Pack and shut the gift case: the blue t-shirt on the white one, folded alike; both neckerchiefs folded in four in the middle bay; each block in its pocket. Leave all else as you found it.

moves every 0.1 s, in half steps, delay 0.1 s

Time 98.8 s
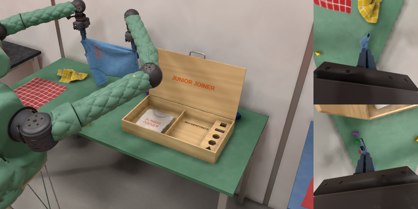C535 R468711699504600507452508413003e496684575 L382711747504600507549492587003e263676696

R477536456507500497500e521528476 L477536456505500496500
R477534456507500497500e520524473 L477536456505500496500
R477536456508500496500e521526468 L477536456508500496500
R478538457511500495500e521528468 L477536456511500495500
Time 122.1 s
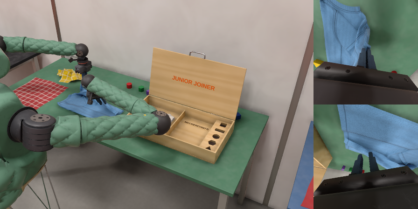C535 R419775659522590538403518514018e504737558 L386767709498600496548504587003e261697699

R470496516506526513500 L512506515492500504500
R467496517507528512500e477522535 L512506515492500504500
R467496517507528512500e477518535 L511508517491500506500
R469496518507526512500 L509508516492500504500
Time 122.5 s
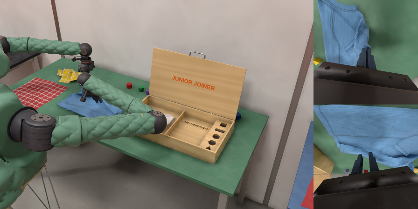C535 R412775663521590537407508535018e499741565 L389769713494599489548512587003e267698700

R473498516505524511500 L510508514492500504500
R475498512503520509500 L509506511493500503500
R479496510504516508500 L507504507495500504500
R487496506504510505500 L504502505
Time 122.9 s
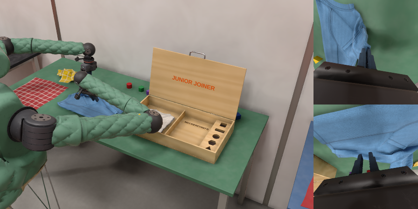C535 R408775666521591537411502546018e494745571 L390771715492599485548517586003e271700700

hold
R498498499502502501500 L501498498500500500500
hold
hold
